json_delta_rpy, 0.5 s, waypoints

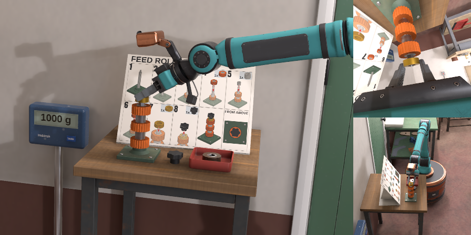R 903 183 185, 80 18 -58, -21 98 0, 39. Base. Camera -6 1515 528, 49 -83 -24, -85 -52 6

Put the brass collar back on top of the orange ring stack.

{"arm": {"position": {"x": -0.5, "y": -0.2, "z": -11.6}, "grip": 0.00}, "base": {"forward": 0.0, "left": -0.1, "turn_left": 0.0}}
